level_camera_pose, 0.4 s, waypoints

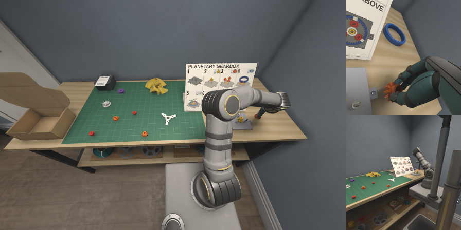R 502 527 409, 0 100 0, 75 0 66, 13, tips 13 25 105, 20 50 106, 6 51 106. Base. Camera 617, 0 79 61, 100 0 0
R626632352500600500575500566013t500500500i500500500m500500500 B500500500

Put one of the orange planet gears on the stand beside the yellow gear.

R612633351500600500573500568000t501507498i500496499m500497499
